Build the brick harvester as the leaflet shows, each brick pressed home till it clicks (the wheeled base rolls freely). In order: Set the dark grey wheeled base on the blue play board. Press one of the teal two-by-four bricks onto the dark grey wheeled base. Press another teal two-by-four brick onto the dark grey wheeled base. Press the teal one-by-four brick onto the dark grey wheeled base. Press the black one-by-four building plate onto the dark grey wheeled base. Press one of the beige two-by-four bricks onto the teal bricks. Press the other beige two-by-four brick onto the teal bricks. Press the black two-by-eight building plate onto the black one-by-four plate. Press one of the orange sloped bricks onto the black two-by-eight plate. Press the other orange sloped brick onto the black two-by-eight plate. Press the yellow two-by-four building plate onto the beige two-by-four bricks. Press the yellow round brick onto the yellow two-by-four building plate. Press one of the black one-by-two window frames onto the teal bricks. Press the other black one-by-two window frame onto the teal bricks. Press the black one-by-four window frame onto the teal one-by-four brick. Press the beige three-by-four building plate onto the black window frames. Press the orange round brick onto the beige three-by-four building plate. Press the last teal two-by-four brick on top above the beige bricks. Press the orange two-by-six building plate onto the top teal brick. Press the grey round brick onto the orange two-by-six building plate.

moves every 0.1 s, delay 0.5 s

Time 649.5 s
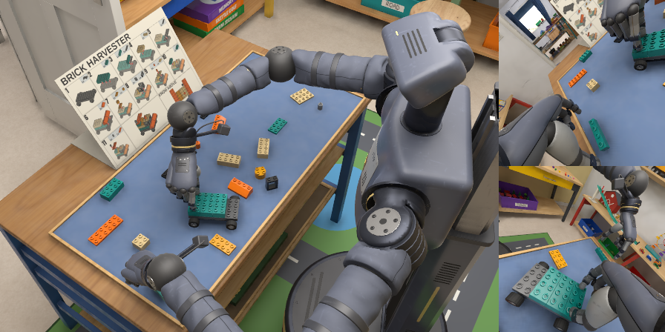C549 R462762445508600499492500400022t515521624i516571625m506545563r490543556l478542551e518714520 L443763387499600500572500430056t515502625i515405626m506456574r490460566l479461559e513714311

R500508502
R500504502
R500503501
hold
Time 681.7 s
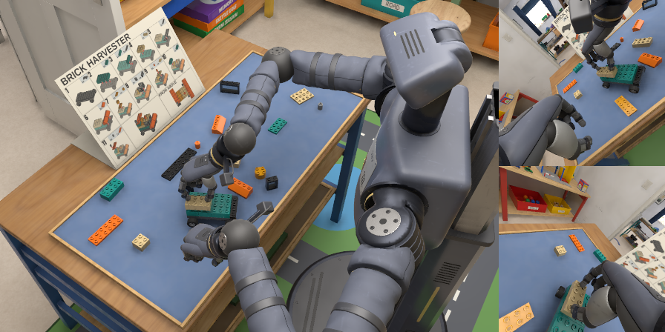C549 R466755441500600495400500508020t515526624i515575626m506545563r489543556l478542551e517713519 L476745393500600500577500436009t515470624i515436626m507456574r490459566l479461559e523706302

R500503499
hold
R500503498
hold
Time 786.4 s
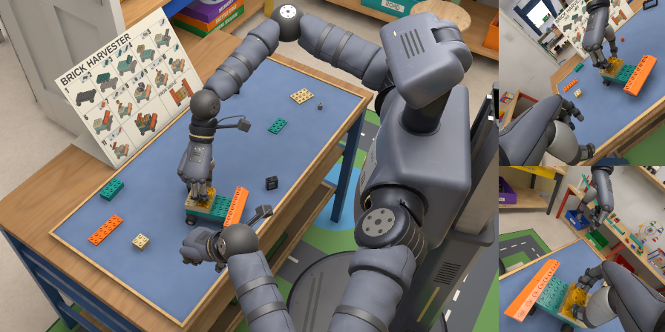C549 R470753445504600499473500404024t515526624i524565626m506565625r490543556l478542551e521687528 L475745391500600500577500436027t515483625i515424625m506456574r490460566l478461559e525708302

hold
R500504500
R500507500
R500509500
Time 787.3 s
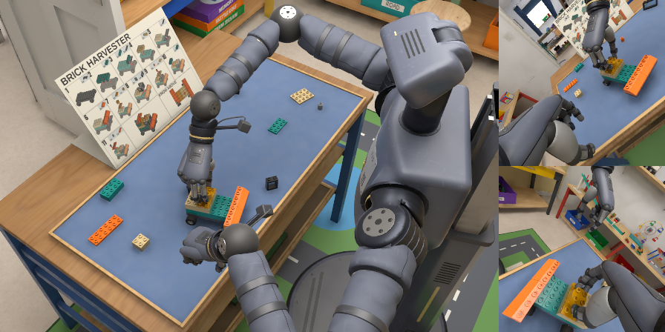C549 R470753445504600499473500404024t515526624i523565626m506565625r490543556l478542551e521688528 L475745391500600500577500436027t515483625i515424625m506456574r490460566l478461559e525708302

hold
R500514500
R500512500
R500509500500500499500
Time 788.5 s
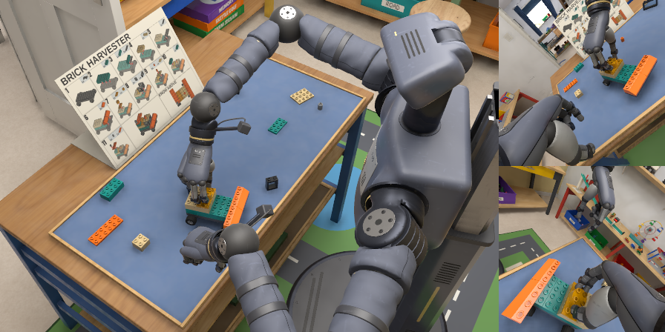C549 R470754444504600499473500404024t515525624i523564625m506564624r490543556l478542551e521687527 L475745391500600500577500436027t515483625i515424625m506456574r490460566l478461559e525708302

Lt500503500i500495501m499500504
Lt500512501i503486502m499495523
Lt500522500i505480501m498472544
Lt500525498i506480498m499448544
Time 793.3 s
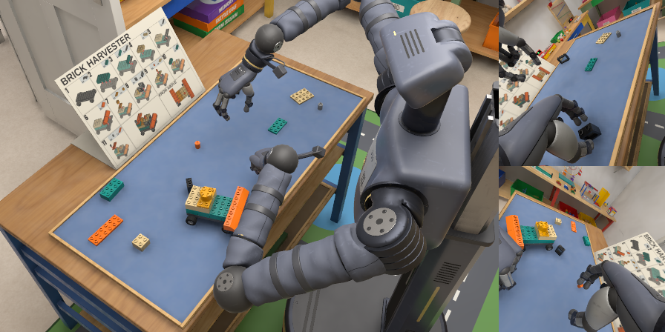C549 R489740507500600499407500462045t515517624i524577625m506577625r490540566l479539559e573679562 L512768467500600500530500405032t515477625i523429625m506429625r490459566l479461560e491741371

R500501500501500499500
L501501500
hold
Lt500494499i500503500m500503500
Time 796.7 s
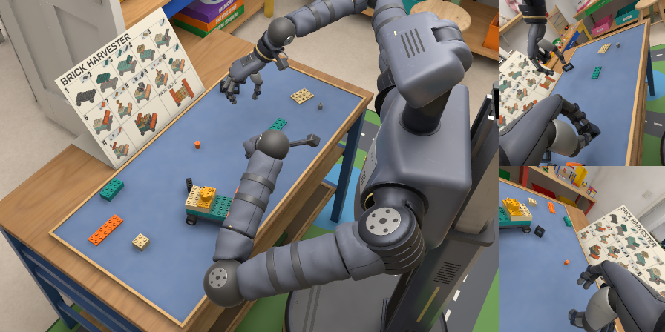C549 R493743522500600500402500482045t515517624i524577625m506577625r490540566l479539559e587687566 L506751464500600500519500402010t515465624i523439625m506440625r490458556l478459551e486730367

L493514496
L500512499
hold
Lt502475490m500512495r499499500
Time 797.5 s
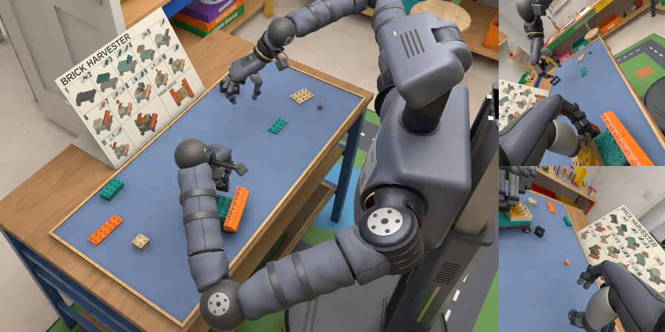C549 R493743522500600500402500482045t515517624i524577625m506577625r490540566l479539559e587687566 L480746449501600501468501405010t515465624i523439625m506440625r490458556l478459551e486724354

L499502500497500501500
L500503501497500501500
L501503502496500501500
L501503503496500501500
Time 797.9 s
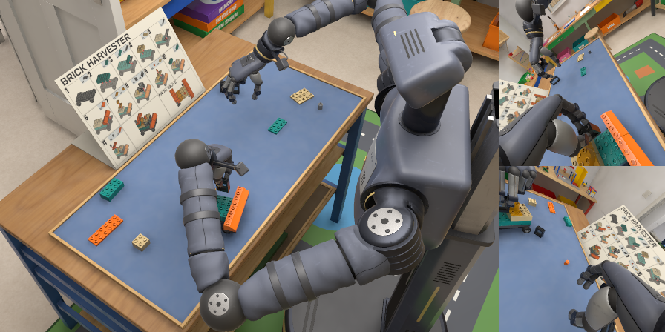C549 R493743522500600500402500482045t515517624i524577625m506577625r490540566l479539559e587687566 L480746449500600500468500405010t515465624i523439625m506440625r490457556l478459551e486724354

L501504502497500501500
L501507502497500501500
L499510501
L498511501
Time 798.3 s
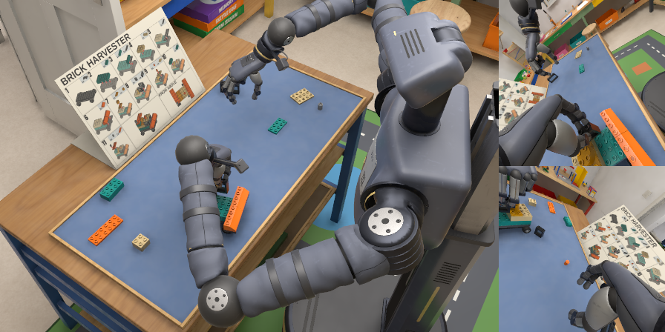C549 R493743522500600500402500482045t515517624i524577625m506577625r490540566l479539559e587687566 L480747449499600495469495405010t515465624i523439625m506440625r490457556l478459551e486723356

L499512500
L500510500
L499507500
L499505500
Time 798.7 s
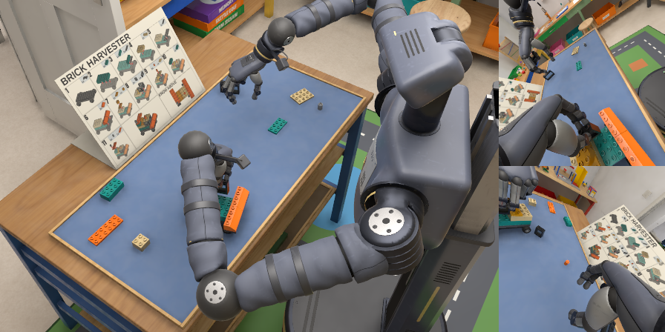C549 R493743522500600500402500482045t515517624i524577625m506577625r490540566l479539559e587687566 L480749450497599490469490406010t515465624i523439625m506440625r490457556l478459551e485722359

hold
L499502499
L499502498
L499502498
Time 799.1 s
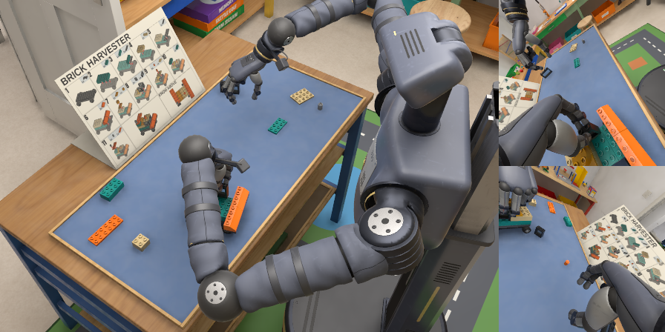C549 R493743522500600500402500482045t515517624i524577625m506577625r490540566l479539559e587687566 L479753450497599490469489406010t515465624i523439625m506440625r490457556l478459551e485724359

L499502498
L499502498
L500502497503500499500
L500503497505500499500
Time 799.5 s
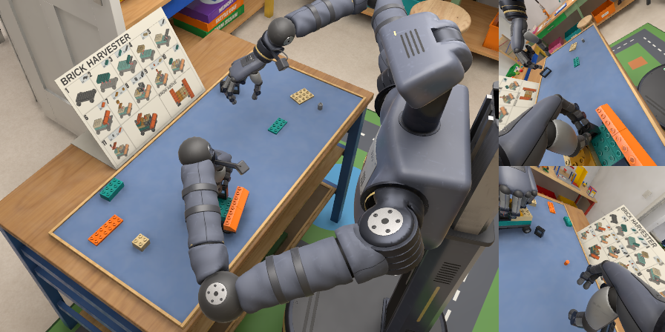C549 R493743522500600500402500482045t515517624i524577625m506577625r490540566l479539559e587687566 L479754450497599490469489406010t515464624i523439625m506440625r490457556l478459551e486725359

R500501499 L500505497506500498500
L500508497506500498500
L499509498
L500510499501501499500
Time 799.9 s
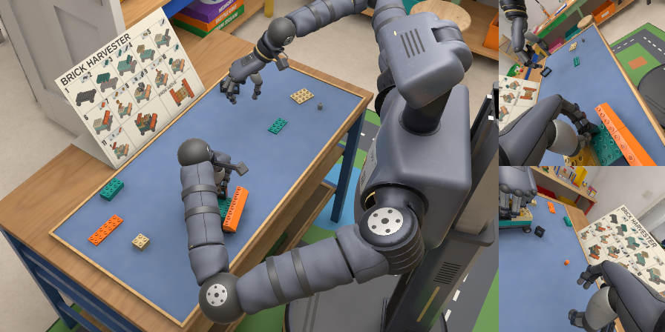C549 R493743522500600500402500482045t515517624i524577625m506577625r490540566l479539559e587687566 L479754449497599490469490406010t515464624i523439625m506440625r490457556l478459551e486725358

L500509499
L499509498
L499509499499500500500
L500508501
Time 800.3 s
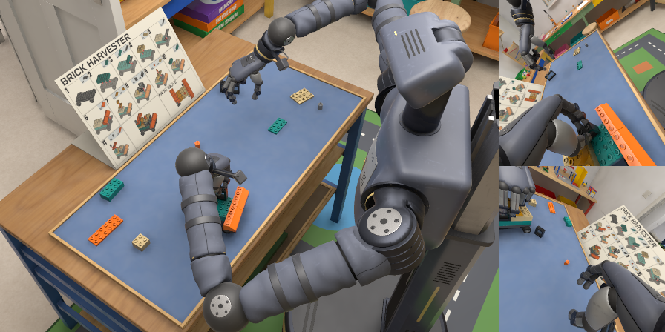C549 R494743522500600500402500482045t515517624i524577625m506577625r490540566l479539559e587687566 L479755449499600499469499405010t515464624i523439625m506440625r490457556l478459551e488728354

hold
L500508502
L500508501
L500508499
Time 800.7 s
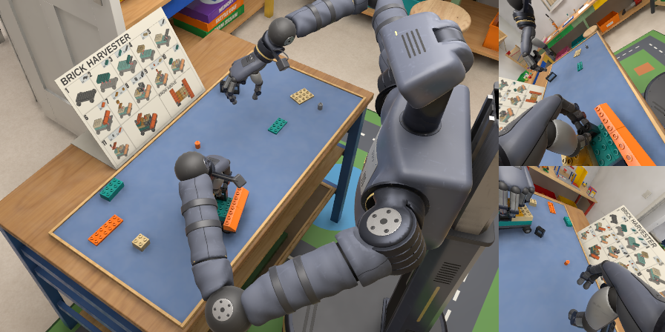C549 R494743522500600500402500482045t515517624i524577625m506577625r490540566l479539559e587687566 L479756449500600501468501405010t515465624i523439625m506440625r490457556l478459551e488729353

L500506499
L500504499
hold
hold
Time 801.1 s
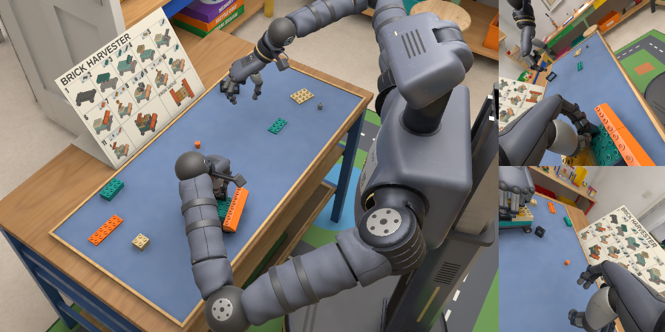C549 R494743521500600500402500482045t515517624i524577625m506577625r490540566l479539559e587687566 L479756449500600500468500405010t515465624i523440625m506441625r490457556l478459551e488728353

hold
L500504500t501481493i499509497m499509497
L500503500t500493498i500503499m500503499
Lt500501500i500499500m500499500
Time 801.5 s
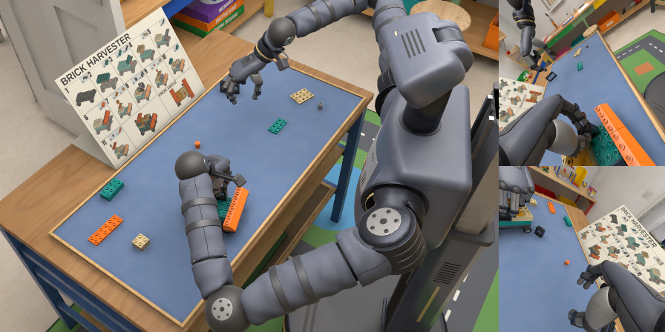C549 R494743522500600500402500482045t515517624i524577625m506577625r490540566l479539559e587687566 L479756449500600500468500405010t515465624i523440625m506441625r490457556l478459551e488728353

L500502500t500502500i500498500m500498500
Lt500503500i500497500m500497500
L500501499t500504500i500496500m500496500
L500498500t500505500i500495500m500496500r500500503l500500503
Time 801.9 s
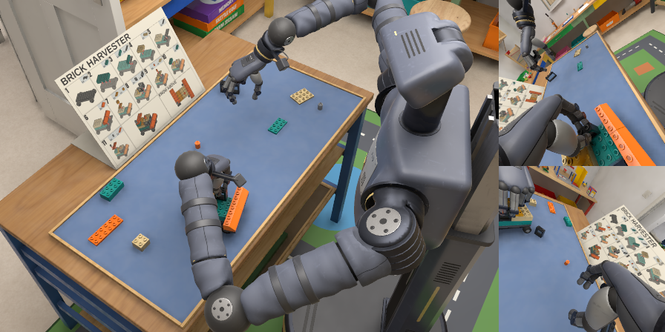C549 R494743522500600500402500482045t515517624i524577625m506577625r490540566l479539559e587687566 L479755449500600500468500405010t515465624i523440625m506441625r490457556l478459551e488728353

L500495500t500503500i500498500r500501504l500501503
L500489500r500502507l501502506
L500483498500499500500r500501504
L500480490500494500500r500499503l500500503
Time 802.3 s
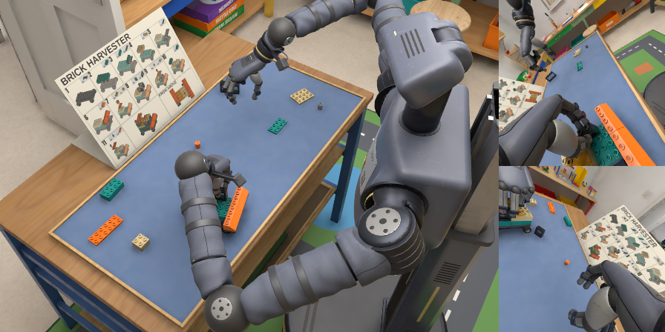C549 R493743522500600500402500482045t515517624i524577625m506577625r490540566l479539559e587687566 L479756449500600500468500405015t515468625i523437625m506438625r490457556l478459551e488728353

L499481478500487500500r500500502l500500502
L497487460500476500500r500500502
L496493446500468500500
L497496441500465500500r500501501l501500501
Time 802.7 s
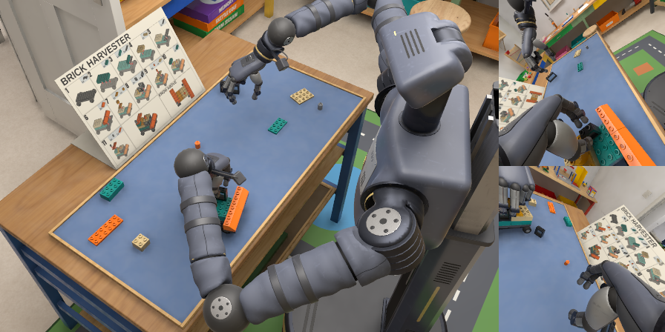C549 R493743522500600500402500482045t515517624i524577625m506577625r490540566l479539559e587687566 L479753448500600500468500405023t515472624i523434625m506435625r490459560l478460555e488727354

L497497441500464499500r500501501
L496498441500463499500e542478444
L496498442500464500500r500500501
L497499445500467500500
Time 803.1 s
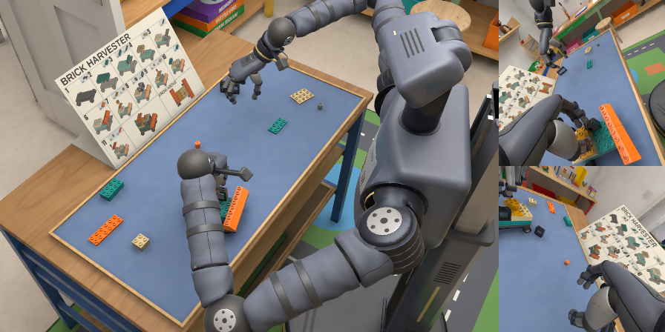C549 R493743522500600500402500482045t515517624i524577625m506577625r490540566l479539559e587687566 L478745439500600499489499401023t515472624i523434625m506434625r490459564l478460558e490723343

L498500453500471500500
L498507470499482499500
L498513487499492499500
L499510497
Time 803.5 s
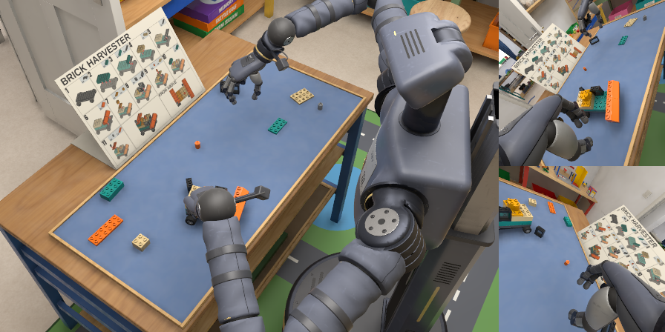C549 R493743522500600500402500482045t515517624i524577625m506577625r490540566l479539559e587687566 L476743412500600500543500410023t515472625i523434625m506434625r490460565l479461559e507716316

hold
hold
R495502491t500504500i500497500m500496500
R487504480i500496500 L500502500
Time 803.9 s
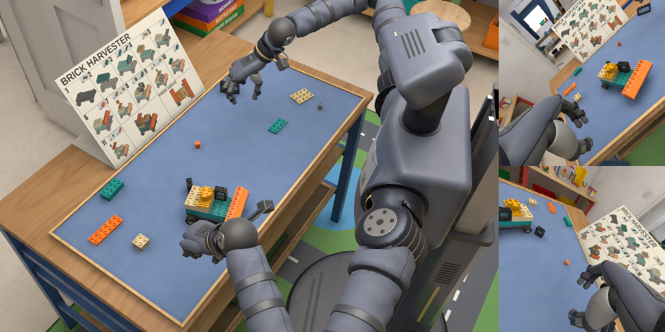C549 R494743521500600500402500482045t515517624i524577625m506577625r490540566l479539559e587687566 L476743392500600500576500434023t515472625i523434625m506434625r490459566l479460559e524708302

R478507468500499500500t500504500i500496500m500496500
R472508459t499500500i500499500m501500500e450482487
R469509452500498501500t500506499i500498500m500497499r500500499l500500499e444481481
R468509449t500502500m500498500r501500500l500499500e442486476
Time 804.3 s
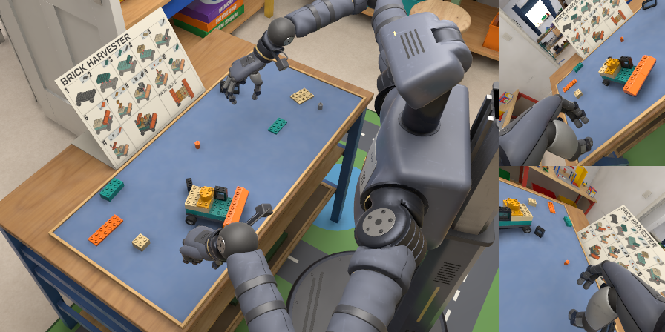C549 R493743522500600500402500482045t515517624i524577625m506577625r490540566l479539559e587687566 L475745392500600500577500436023t515472625i523434625m506434625r490459566l479460559e525708302

R467509449500499500500t501507499i500497500m500496500r500500499l500500499e442490471
R467509449500498500500t500499501i500499501m500500501r500500501l500500501e445494467
R467510449500498501500t500507499i500497500m500497499r500500499l500500499e450497464
R468511450t499497500i500501500m500501500r500500501l500500501
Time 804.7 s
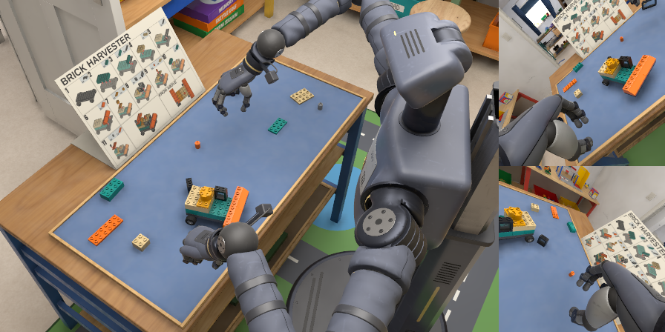C549 R485745508500600500402500481037t515521624i524573625m506573625r490540566l479539559e571682562 L475745392501600500577499436023t515472625i523434625m506434625r490459566l479460559e525708302

R471513455500499501500t500497500i500501500
R476518463m500502501
R486521480t500498501
R496520495e493508494
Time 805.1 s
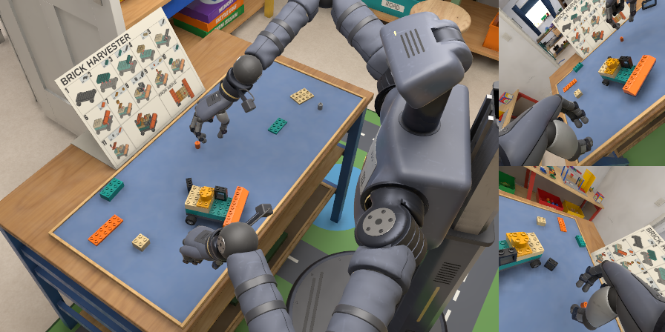C549 R472748489501600500402501478030t516525624i524571625m506570625r490540566l478539559e545677549 L475745392500600500577499436023t515472625i523434625m506434625r490459566l479460559e525707302

R500512502
R501505502
hold
R500501500500499500500
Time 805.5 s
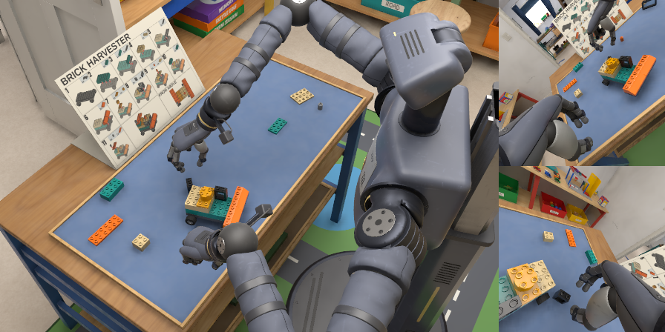C549 R459753467500600500403500476032t515524624i524571625m506570625r490540566l478539560e527681533 L475745391501600500577499436023t515472625i523434625m506434625r490459566l479460559e525708302

hold
hold
R501509501500501500500
R502517502
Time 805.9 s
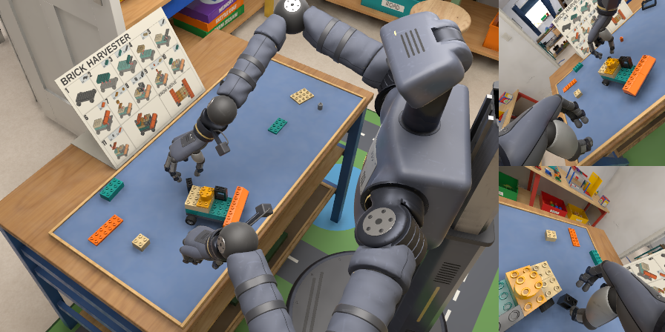C549 R456760464500600500403500476033t515523625i524571625m506571625r490540567l478539560e525683531 L475745392501600500577499436023t515472625i523434625m506434625r490459566l479460559e525707302

R502520502
R500517501
R500510500
hold
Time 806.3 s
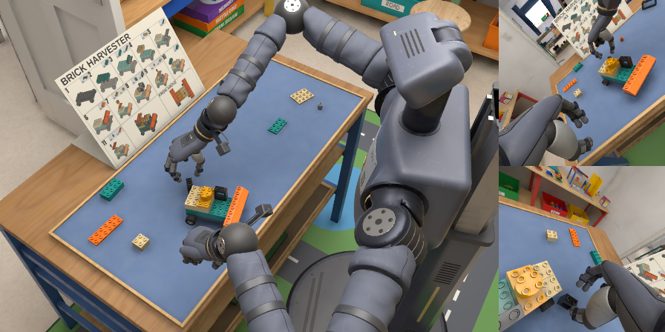C549 R456760464500600500403500475033t515523625i524571625m506571625r490540567l478539560e525683532 L475745392501600500577499436023t515472625i523434625m506434625r490459566l479460559e525707302

hold
Rt500505500i500495500m500496500
Rt500506500m500495500
Rt500506500i500494500m500495500
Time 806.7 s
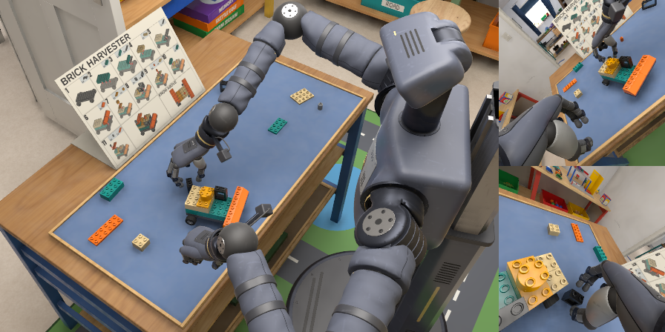C549 R457767465500600500403500476033t515523625i524571625m506571625r490540567l478539560e524688532 L475745392501600500577499436023t515472625i523434625m506434625r490459566l479460559e525707302

Rt500505500i500494500m500495500
Rt500505500i500494500m500495500
Rt500505500i500494500m500495500
Rt500505500i500494500m500495500
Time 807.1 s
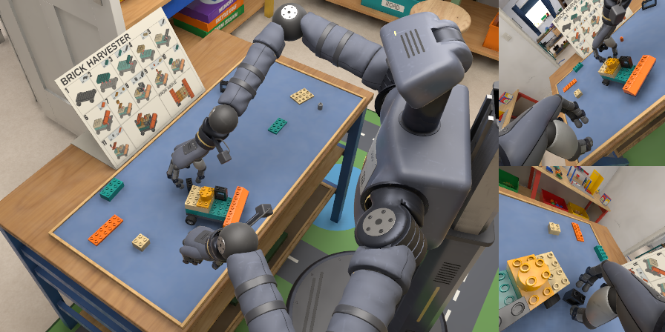C549 R457768465500600500403500476029t515525625i524569626m506569625r490540567l478539560e524689532 L475745392501600500577499436023t515472625i523434625m506434625r490459566l479460559e525707302

Rt500501500i500494500m500495500
Rt500506498i499497499m500498499r500500499l501500499
R501502500t501517494i498493497m500494497r500500497l501500498
Rt503528489i498490495m499490494l501500497
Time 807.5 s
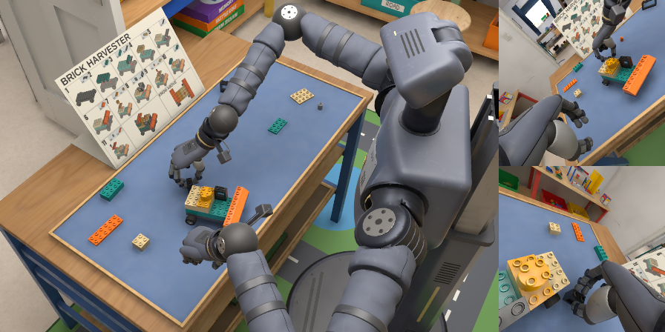C549 R457768465500600500403500476016t515531625i524562626m506563625r490540567l478539560e524689532 L475745392501600500577499436023t515472625i523434625m506434625r490459566l479460559e525707302

Rt503528489i498487495m499488494r500500497
Ri498486494m499487494r500500497l501500497
Rr500500497
Rr500500497l500500498
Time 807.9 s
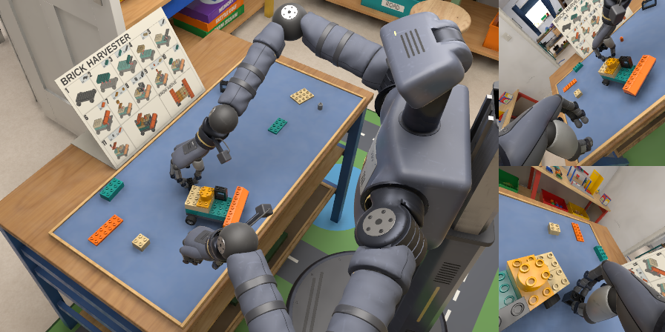C549 R457767465500600500403500476012t515532625i524559626m506560626r490540566l479539559e524689532 L475745392501600500577500436023t515472625i523434625m506434625r490459566l479460559e525707302

Ri497487495r500500497l500500498
hold
R500499500t504527489r500501497l500501498
R500491500
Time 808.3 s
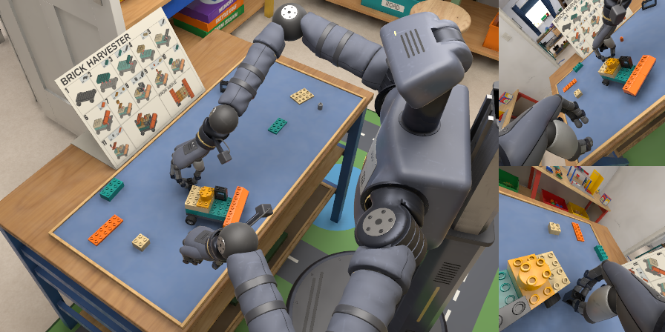C549 R457768465500600500403500476010t515534624i524559625m506560625r490540562l479539556e524689532 L475745392501600500577499436023t515472625i523434625m506434625r490459566l479460559e525707302

R500479500e505482502
R500464500m499488494r499501499l500501499e507473501
R501453499500499500500e510469502
R505448493499494500500e511470502
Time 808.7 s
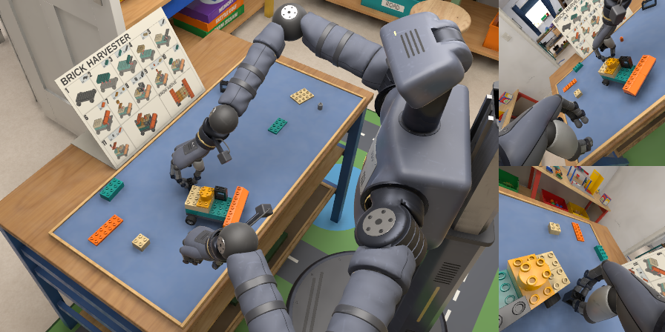C549 R457768465500600500403500476010t515534624i524558625m506560625r490540559l479539554e524689532 L475745392501600500577499436023t515472625i523434625m506434625r490459566l479460559e525707302

R510451485500486499500i497486495r500501499l500501499
R517467473500473499500
R524486462500461500500
R527498458500457500500
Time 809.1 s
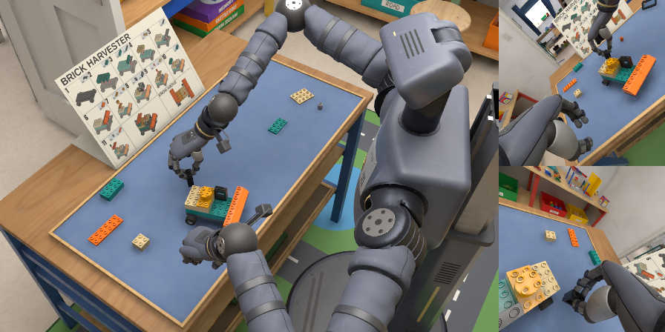C549 R457755465500600500403500476010t515534624i524559625m506560625r490541557l478541552e525682532 L475745392501600500577499436023t515472625i523434625m506434625r490459566l479460559e525708302

R527503459500457500500
R524510464499463500500e485524489
R519518471499471499500e486523488
R510521484500483499500e490517491
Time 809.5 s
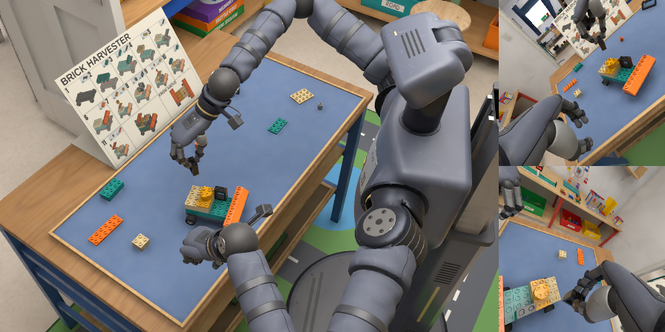C549 R463737455500600500415500448010t515534624i523559626m506560625r490542556l478542551e529673533 L475745391501600500577500436023t515472625i523434625m506434625r490459566l479460559e525708302

R503520495500494500500
R501513500
hold
hold
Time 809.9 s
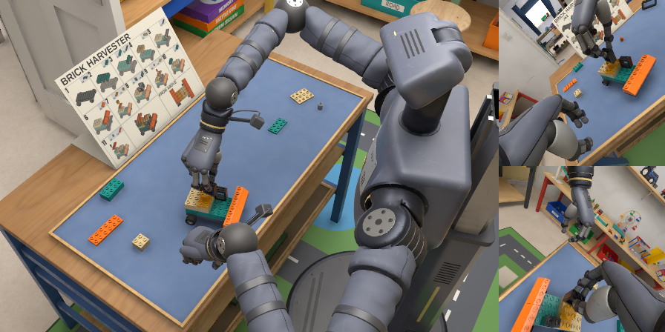C549 R474739439500600500458500409010t515534624i523559626m506560625r490542556l478542551e524682530 L475745391501600500577499436023t515472625i523434625m506434625r490459566l479460559e525708302

hold
R500502501500497498500
R501503501501494497500
R501503500502495497500
